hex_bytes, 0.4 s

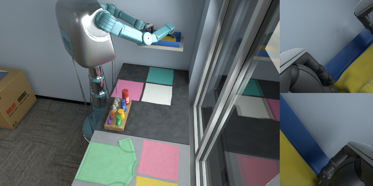R 312 799 1622, 33 90 30, 21 -38 90, 0, tips 16 34 124, 20 45 124, 7 45 125. L 129 799 1657, 33 91 25, -45 38 -81, 0, tips 16 -32 124, 21 -45 124, 7 -45 124. Base. Camera 1193, 1 68 73, 100 -2 0

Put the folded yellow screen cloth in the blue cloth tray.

82083686E7CC7F4804FFF8008008008008008008008008007CF7D48728367DA818FFF800800800800800800800800800800800800
